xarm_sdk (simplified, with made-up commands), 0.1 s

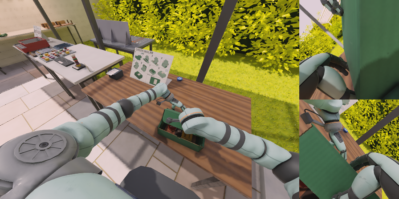R 434 7 167, 9 0 -100, 100 1 9, 61, tips 13 3 105, 18 78 106, 3 77 105. L 555 48 59, -6 -31 -95, 2 95 -31, 50, tips 13 -8 105, 18 -71 105, 3 -70 105. Base. Head 26 42. Camera 110 37 620, 61 32 -72, 43 -90 -3
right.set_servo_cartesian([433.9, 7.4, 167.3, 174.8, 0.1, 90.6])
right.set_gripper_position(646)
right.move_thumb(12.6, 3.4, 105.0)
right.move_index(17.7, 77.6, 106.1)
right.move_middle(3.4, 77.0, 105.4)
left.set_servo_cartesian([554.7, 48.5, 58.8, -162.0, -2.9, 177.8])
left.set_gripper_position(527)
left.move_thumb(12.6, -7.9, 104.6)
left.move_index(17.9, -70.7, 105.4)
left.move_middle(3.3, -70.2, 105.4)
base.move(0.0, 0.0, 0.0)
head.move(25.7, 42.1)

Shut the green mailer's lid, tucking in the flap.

right.set_servo_cartesian([427.0, 7.6, 153.4, 166.2, -0.1, 90.6])
right.set_gripper_position(465)
right.move_thumb(12.6, 7.0, 105.1)
right.move_index(17.6, 75.7, 106.4)
right.move_middle(3.3, 75.3, 105.4)
left.set_servo_cartesian([554.5, 48.3, 58.9, -162.0, -2.8, 177.8])
left.set_gripper_position(525)
left.move_thumb(12.6, -7.8, 104.6)
left.move_index(18.0, -70.8, 105.4)
left.move_middle(3.3, -70.3, 105.4)
